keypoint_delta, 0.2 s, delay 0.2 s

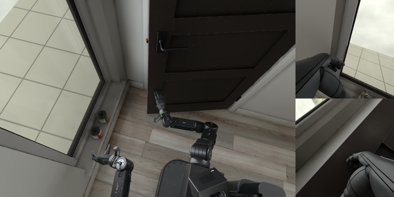R 76 1295 593, -22 63 74, -17 -77 61, 81, tips 13 -16 100, 18 95 101, 3 96 102, -10 96 99, -24 93 82. L -248 1089 192, -30 62 73, 92 -2 40, 81, tips 13 10 103, 18 -89 104, 3 -90 105, -11 -90 102, -24 -88 86. Camera 1741, 1 91 42, 100 -1 0

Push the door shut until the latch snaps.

R481498566516502501532504506t500499500i500500500r499501500l500500500 L500500500
